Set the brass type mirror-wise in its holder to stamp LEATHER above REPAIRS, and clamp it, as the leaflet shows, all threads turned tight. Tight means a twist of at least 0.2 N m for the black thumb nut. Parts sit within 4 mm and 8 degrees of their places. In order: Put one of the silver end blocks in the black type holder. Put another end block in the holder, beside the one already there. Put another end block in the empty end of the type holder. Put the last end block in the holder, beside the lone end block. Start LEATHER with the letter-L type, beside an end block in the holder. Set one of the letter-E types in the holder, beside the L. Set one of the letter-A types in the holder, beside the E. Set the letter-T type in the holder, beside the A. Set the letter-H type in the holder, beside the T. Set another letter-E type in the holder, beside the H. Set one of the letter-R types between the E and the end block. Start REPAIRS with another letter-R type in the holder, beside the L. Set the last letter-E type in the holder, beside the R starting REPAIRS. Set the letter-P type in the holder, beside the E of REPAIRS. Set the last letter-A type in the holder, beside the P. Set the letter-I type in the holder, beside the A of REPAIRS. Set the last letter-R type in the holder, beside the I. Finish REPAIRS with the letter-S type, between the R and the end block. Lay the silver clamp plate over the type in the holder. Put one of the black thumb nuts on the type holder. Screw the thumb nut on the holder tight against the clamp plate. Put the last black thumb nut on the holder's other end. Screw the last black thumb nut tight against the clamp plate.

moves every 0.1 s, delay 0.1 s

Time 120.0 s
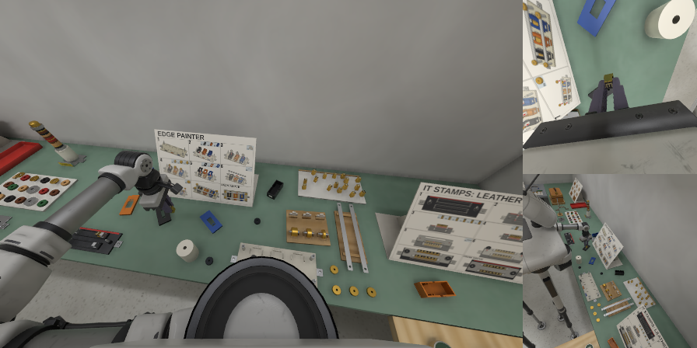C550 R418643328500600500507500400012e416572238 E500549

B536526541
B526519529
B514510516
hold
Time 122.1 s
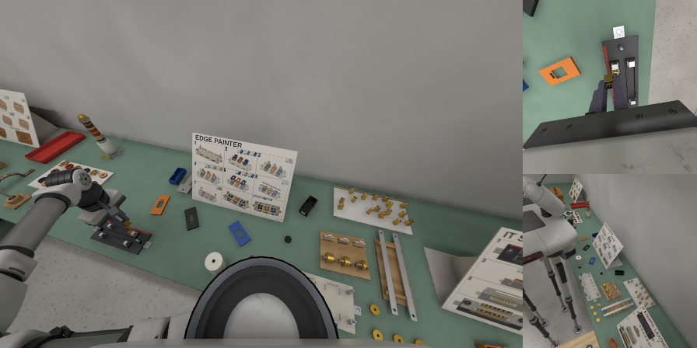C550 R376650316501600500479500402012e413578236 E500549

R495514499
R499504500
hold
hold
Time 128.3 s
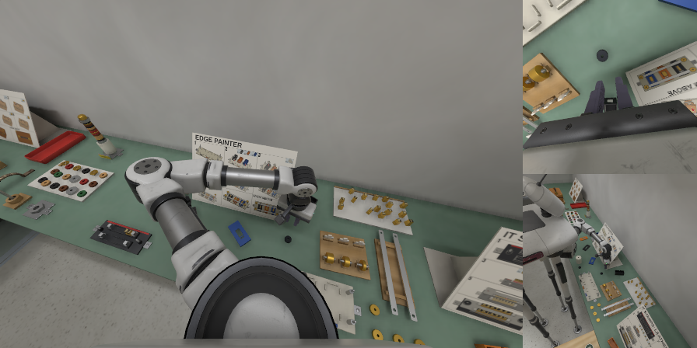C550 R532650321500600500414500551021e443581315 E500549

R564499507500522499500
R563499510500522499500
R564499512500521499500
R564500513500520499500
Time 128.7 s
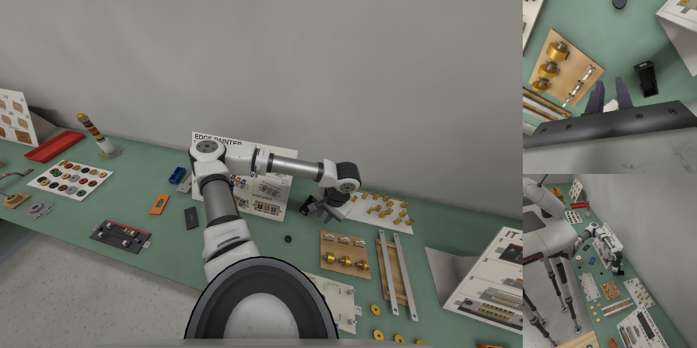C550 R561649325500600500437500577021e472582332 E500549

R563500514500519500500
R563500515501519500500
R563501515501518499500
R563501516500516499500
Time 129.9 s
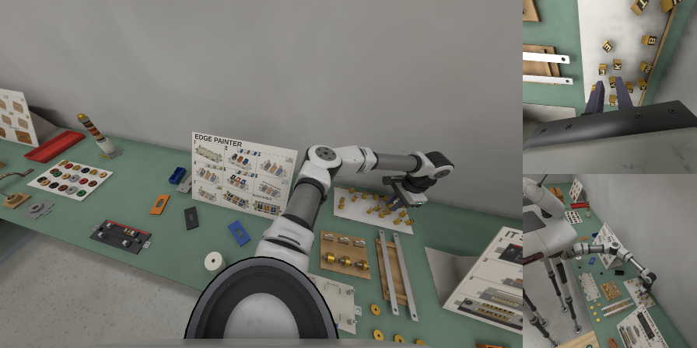C550 R629654341500600500495500600021e541585329 E500549

hold
hold
hold
hold
R512508501
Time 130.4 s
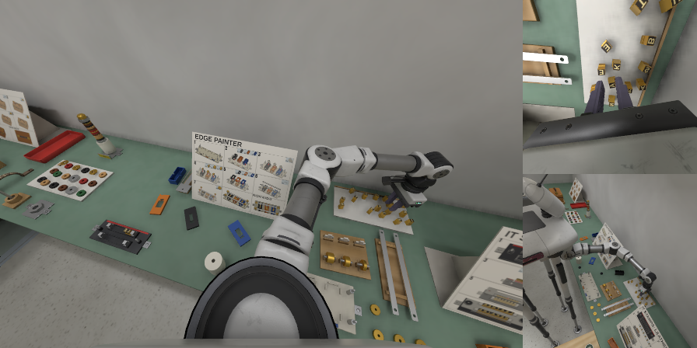C550 R629654341500600500495500600021e540585329 E500549

R522516502
R516517501
R505512501
R500510500
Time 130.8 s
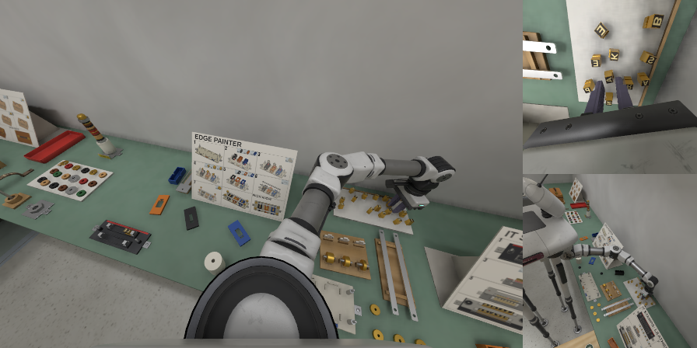C550 R635659342500600500495500600021e547588325 E500549

R500511500
R500509500
R500504500
R500501500
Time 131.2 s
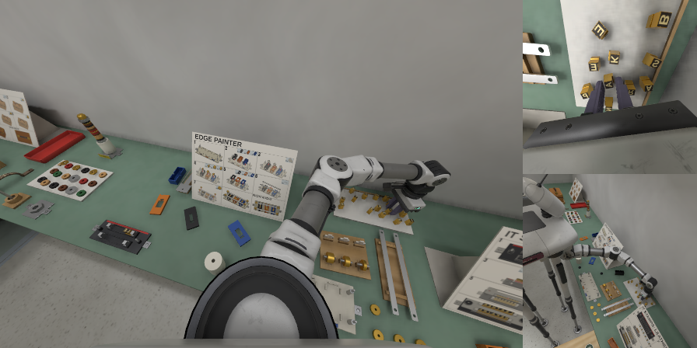C550 R635663342500600500495500600021e548590325 E500549

R500500500500500500479
hold
R500500500
hold
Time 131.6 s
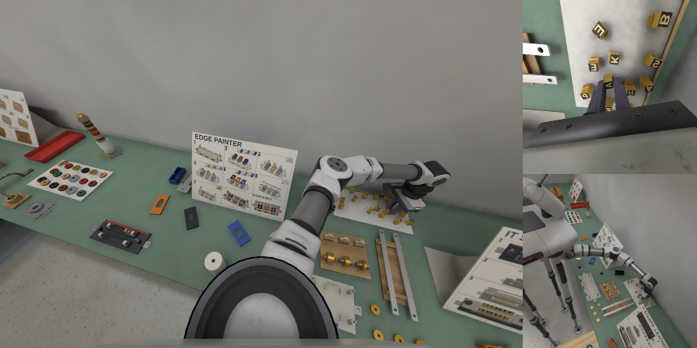C550 R635663342500600500495500600013e548590325 E500549

hold
hold
R500482500500499500500
R496464499500498500500
R478461495500495500500
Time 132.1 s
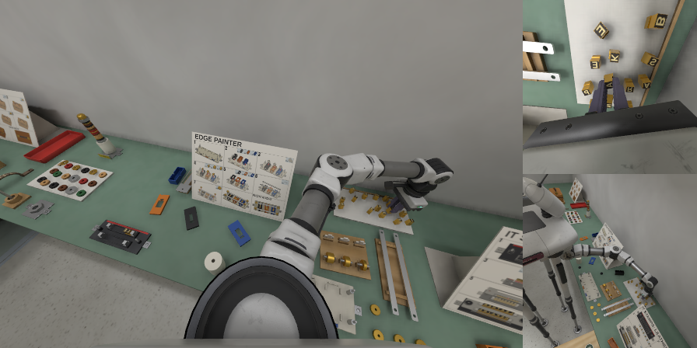C550 R635658342500600500494500600012e547589325 E500549

R456469491500491500500
R443480488499488500500
R438489486499486501500
R436494485499485501500
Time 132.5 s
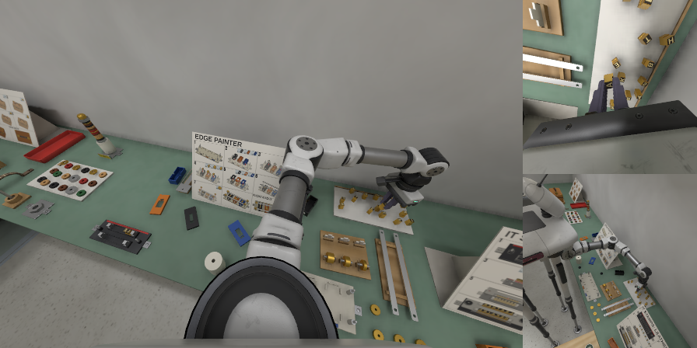C550 R616647337501600501479499598012e529581334 E500549

R435497485499484501500
R435498485499483500500
R436499485499482500500e438500499
R436500486499481501500
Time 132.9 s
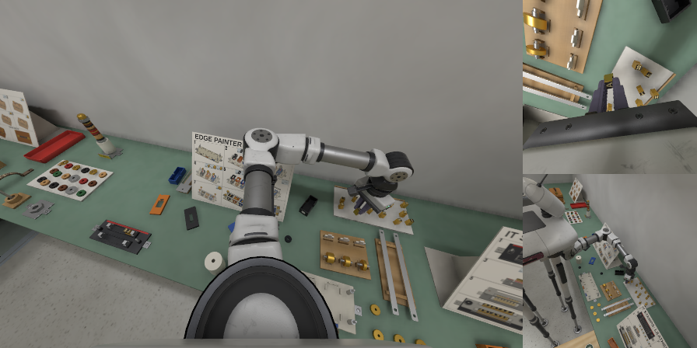C550 R588645330501600501456500590012e501578337 E500549

R436501487499480501500
R435501488499480501500
R435500489499479501500
R435500490499478500500
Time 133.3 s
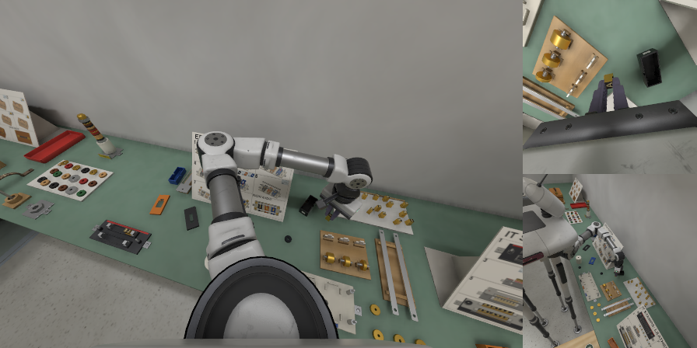C550 R560645324500600500432500573012e474577333 E500549

R434501491499478500500
R434501494500477501500e435500456
R434500498500477501500e440498449
R435500503499477500500e444497442
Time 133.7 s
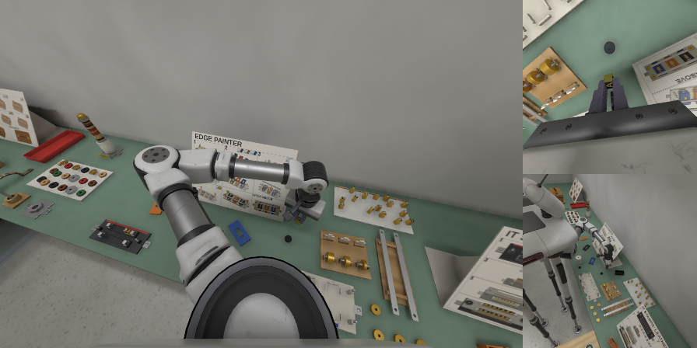C550 R531645321500600501411500546012e445575316 E500549

R435500507499476500500
R435500506500476501500
R435500503500476501500
R435500496500477500500
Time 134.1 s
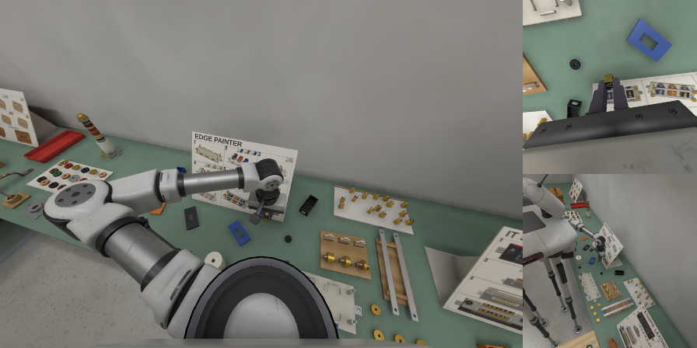C550 R503645322500600500401500512012e423574289 E500549

R435500491500477500500
R436500487500477501500
R437500486500477501500e492498430
R437500489500477500500
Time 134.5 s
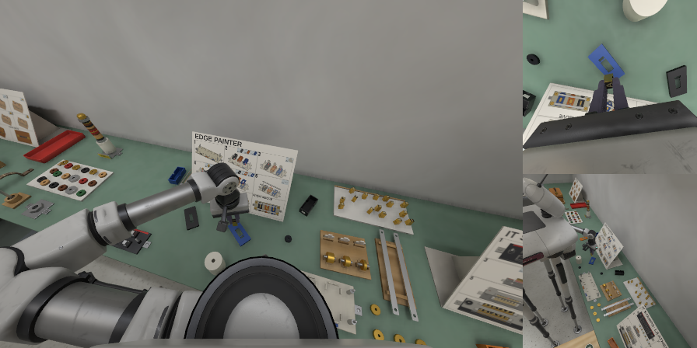C550 R474645317500600500403500476012e414571257 E500549

R436500493500477500500
R435500496499478501500
R434500498499479501500
R435500500500480501500
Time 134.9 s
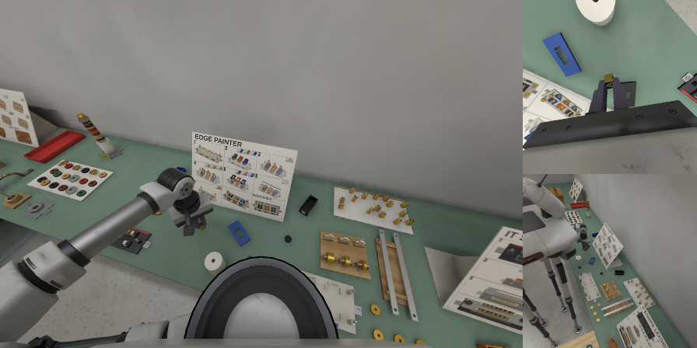C550 R446645314500600500417500445012e414571233 E500549

R435500501500480501500
R435500503500481500500e501505492
R435500504500481500500e500506497
R435500504500482501500e499505503
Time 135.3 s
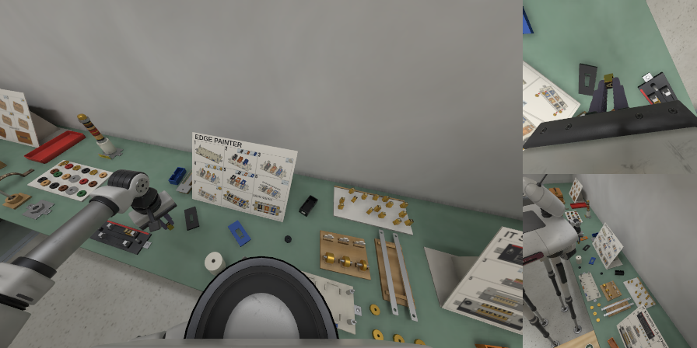C550 R417646314501600500437501423012e415572225 E500549

R435501505500483501500
R435502506500485501500
R436504505500486501500
R438507505500487501500
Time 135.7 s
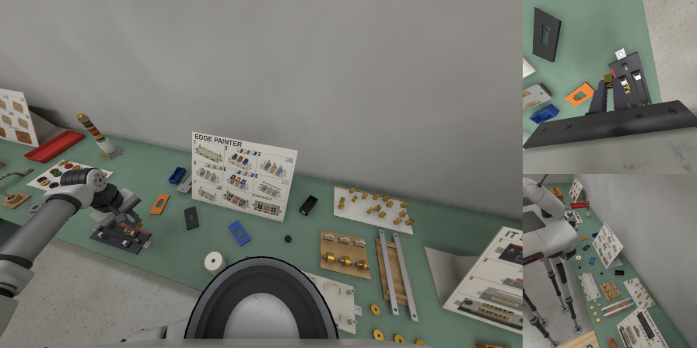C550 R389646315501600500458500409012e415574229 E500549

R444512505500489501500
R464520504500492501500
R485524503500494501500
R497517502
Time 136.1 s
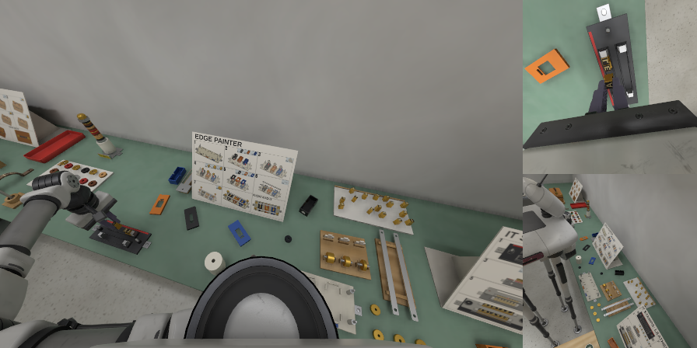C550 R369653316501600500473500404012e413578239 E500549

hold
hold
R501500501
hold
hold
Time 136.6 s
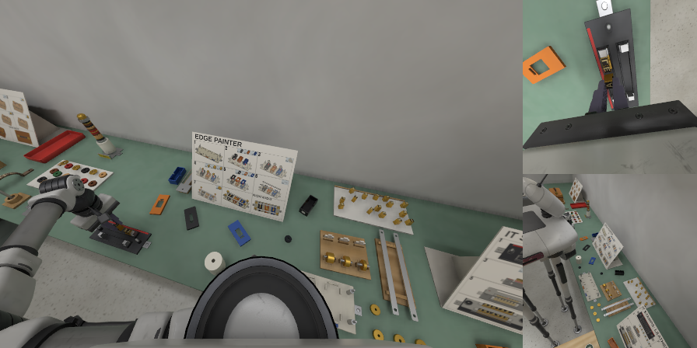C550 R369655316500600500474500403012e413581240 E500549

hold
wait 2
R500507500
R500514500
R500515500
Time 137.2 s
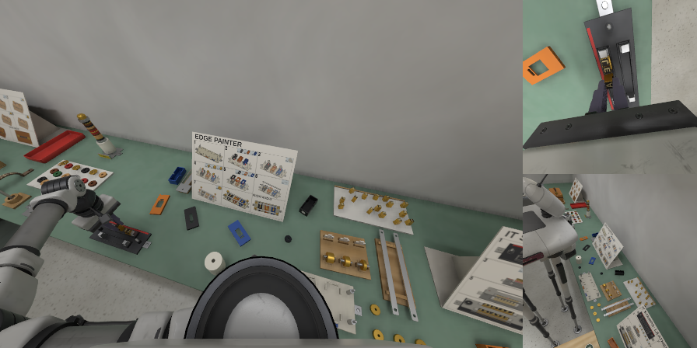C550 R369658316500600500474500403012e413581240 E500549

R500512500
R500508500
R500506500
R500505500501499500500
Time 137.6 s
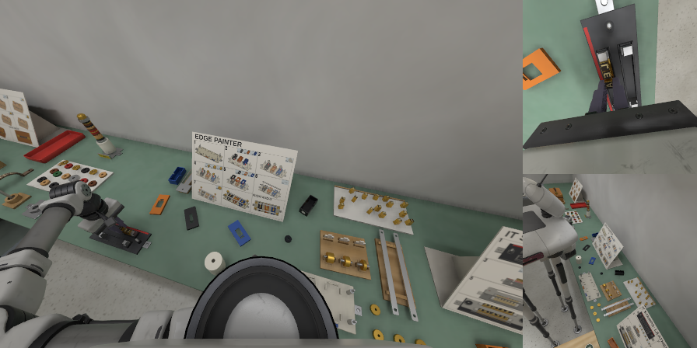C550 R369662316500600500474500403012e413584241 E500549

R500504500
R501502499500500500500
R503501499
R502501500
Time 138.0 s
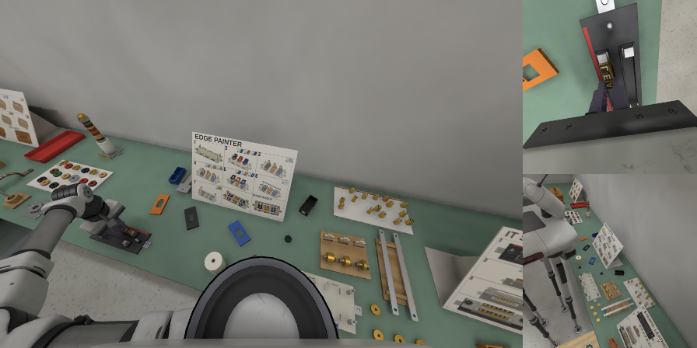C550 R369664316500600500475500403012e413585240 E500549

R502502500
hold
hold
R502502500500500500510
R502502500500500500509
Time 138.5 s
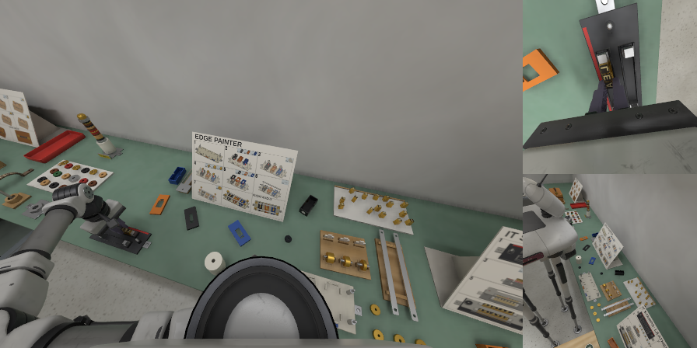C550 R369664316499600500475500403012e413585240 E500549

hold
hold
hold
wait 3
R500481500500503500500
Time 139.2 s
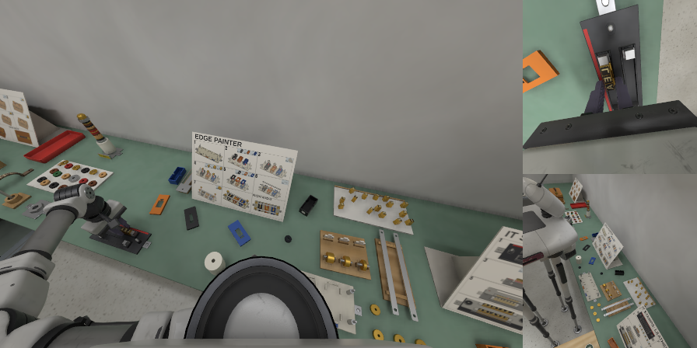C550 R369665316500600500475500403021e413585240 E500549

R503463499500506500500
R520458497500511500500
R539464496500516499500
R553475495500519499500
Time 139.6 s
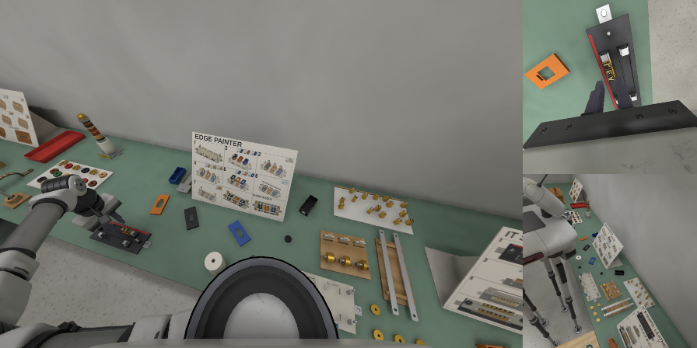C550 R373652316499600500466500406021e413578236 E500549

R561486494500521500500
R565493494499523500500
R566496494499524499500
R566499494500526499500e503498488
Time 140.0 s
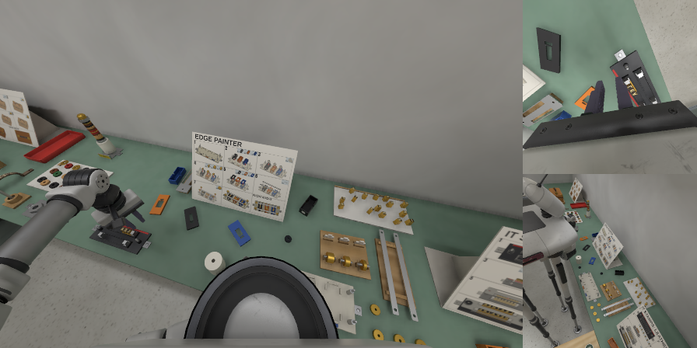C550 R398644314499600500438500421021e415571227 E500549

R566500495500527499500e501502494
R567500496500528499500
R567500497500530499500
R567501498500531499500
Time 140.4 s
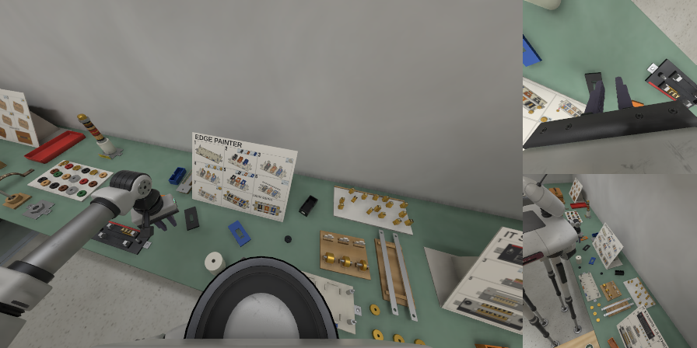C550 R427645312500600500412500452021e416571224 E500549

R566501501500532500500
R566501504500532500500
R566500508500532499500
R564500514499533499500e496506559
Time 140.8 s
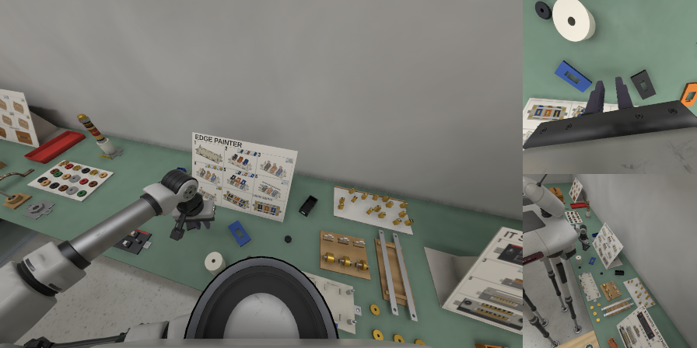C550 R456645313499600500400499498021e414570235 E500549

R563500518499534499500
R563500518500534499500
R564500515501533500500
R565500509500533500500
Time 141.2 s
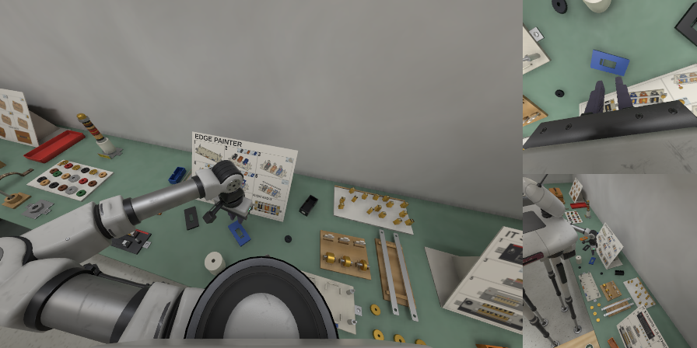C550 R484644320500600500412500547021e415571264 E500549

R565500504500533499500
R565500505500533499500e536508567
R564500508500533499500
R564500513500532500500
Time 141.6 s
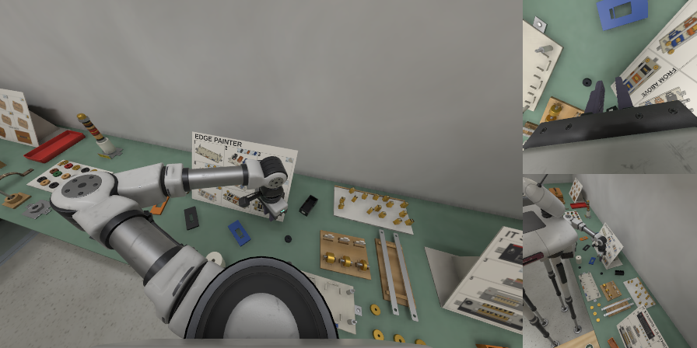C550 R512644324500600500446500584021e428572296 E500549

R563500518501531500500
R562500521500531499500
R560500523500530499500
R559500525500528499500
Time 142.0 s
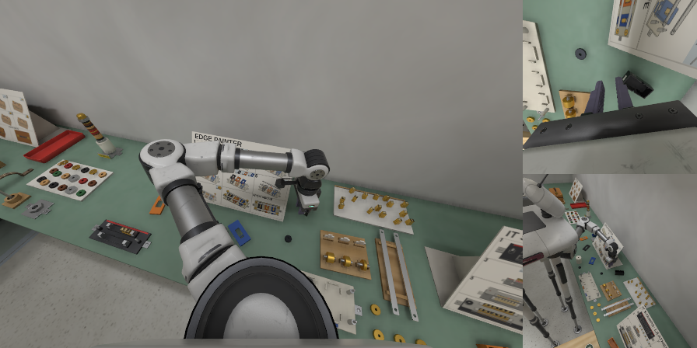C550 R540644332500600499492501600021e451574321 E500549

R559500526501527500500
R559500528501526500500
R559501529500525499500e557507516
R559502529500523499500e559511512
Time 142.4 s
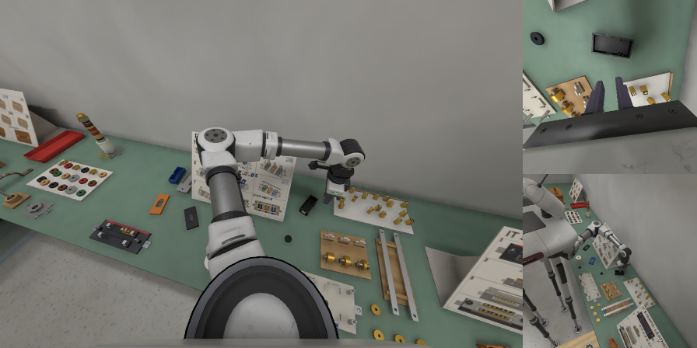C550 R566644343499600500533501594021e478575334 E500549

R558503529501521499500
R556507528501519499500
R551512526501517499500
R533519518501513499500
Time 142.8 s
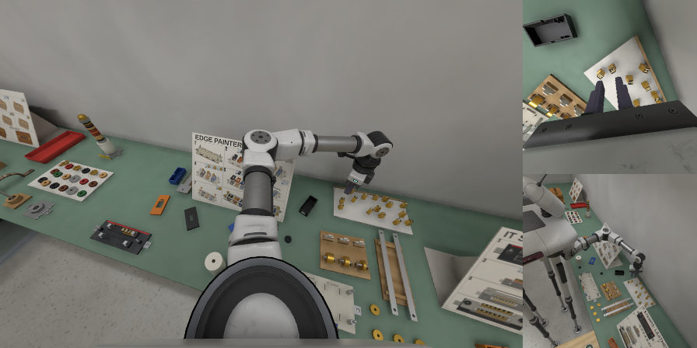C549 R591646356500600499562501578021e504580338 E500549

R513524509501508500500
R502517504
R500506502501501499500
hold
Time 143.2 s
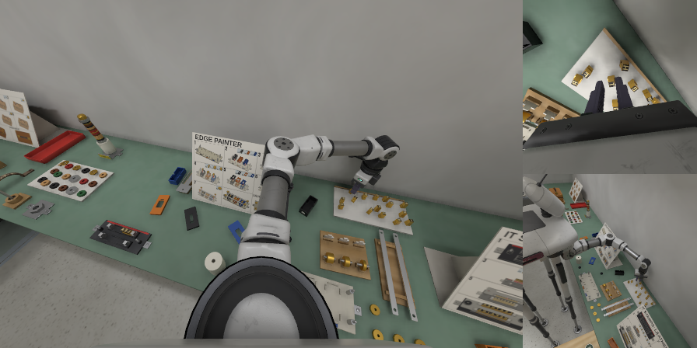C550 R601654360499600499573501569021e515584336 E500549

hold
hold
hold
hold
R504508494
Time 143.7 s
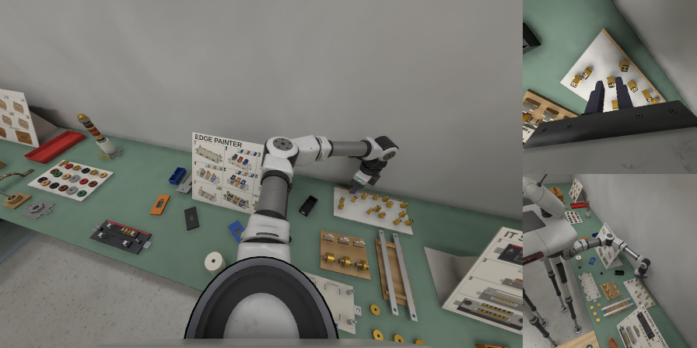C550 R601654360500600500573500568021e515584337 E500549

R508515489
R507516492
R502513498
R500511500
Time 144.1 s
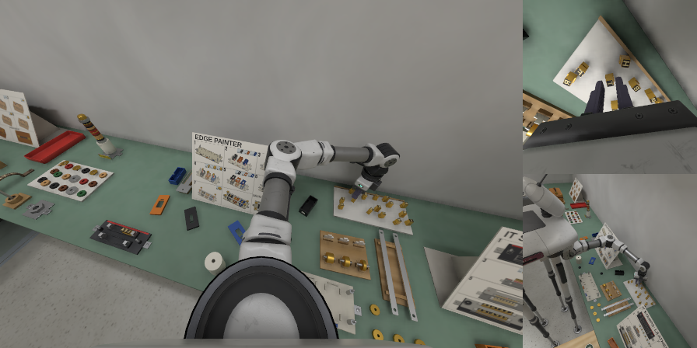C550 R603660357500600500573500568021e517586336 E500549

R500510500
R500508500
R500505500
hold
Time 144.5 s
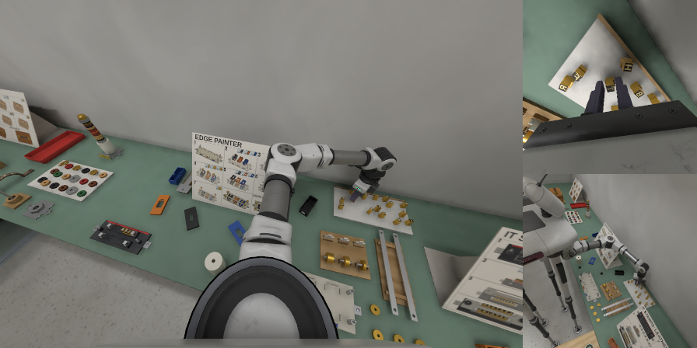C550 R603664357500600500573500568021e517589336 E500549

hold
R500500500500500500479
hold
hold
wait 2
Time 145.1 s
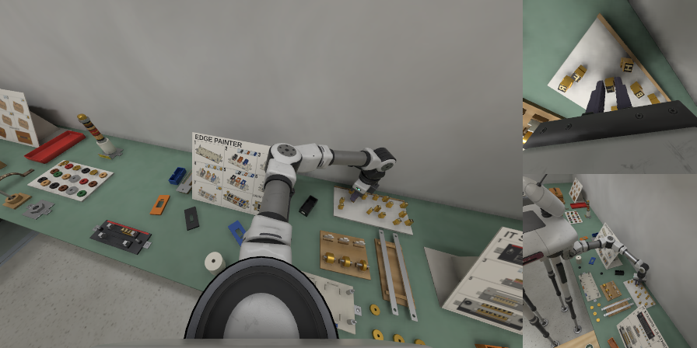C550 R603664357500600500573500568013e517589336 E500549

hold
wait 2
R500481500
R496463498500499500500
R478460491500498500500
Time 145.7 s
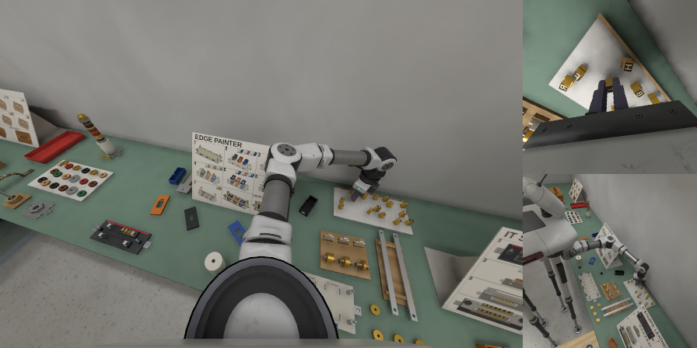C550 R603661357500600500573500568012e517587336 E500549

R457469482500498500500
R445480477499497500500
R440489474499497501500
R439495473499497501500
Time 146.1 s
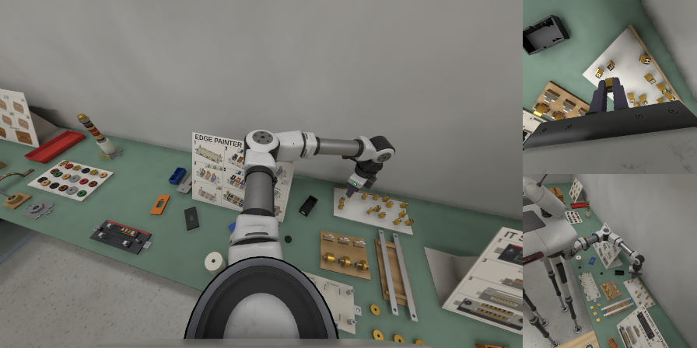C550 R587647351501600501571499571012e499579337 E500549

R438498473499496501500
R438500474499496500500
R438500474499496500500e439499477
R437500475499496501500e438499471
